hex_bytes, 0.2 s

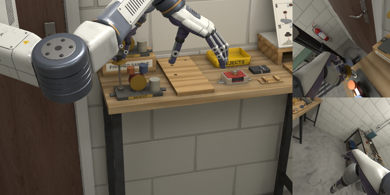R 114 415 994, 0 100 0, 100 0 -10, 96, tips 15 -12 123, 21 106 124, 4 106 125, -13 107 122, -28 104 102. L -109 606 1500, 0 100 0, 99 0 13, 18, tips 17 -30 124, 23 -64 125, 6 -62 125, -10 -43 56, -22 -42 51. Base. Camera 757, -1 46 89, 100 2 0

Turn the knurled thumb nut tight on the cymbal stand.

800800800800800800000800800800800800800800800800800800800800800800800800800800800800F6481B86B81E80B7C680D7FC7DC813800800800800800800800800800
